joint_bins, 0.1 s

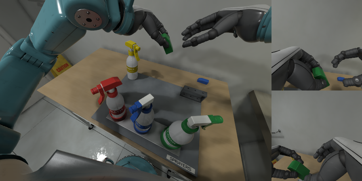R joints -33 122 68 128 78 -34 112, 494 -78 1145, 8 82 -56, 100 -8 2, 47, tips 15 15 125, 21 77 125, 4 78 125. L joints 96 32 -55 125 57 -77 110, 495 -15 1132, 9 -79 -61, -100 -9 -4, 20, tips 15 -28 125, 22 -62 126, 4 -64 125. Torso joints 212. Base. Camera 183 15 1259, 61 12 -78, 20 -98 0

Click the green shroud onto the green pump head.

128 128 128 128 128 128 128 125 128 128 128 128 128 128 128 128 128 128 128 128 128 128 128 128 14 128 128 128 128 128 128 128 128 128 128 128 128 128
